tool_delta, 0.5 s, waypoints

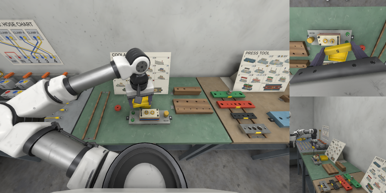R -20 381 286, 1 100 0, -97 1 -23, 79. Base. Head 0 49. Camera 562, 0 75 66, 100 0 0

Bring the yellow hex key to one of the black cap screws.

R500500500500500521490 B500500500 E499499
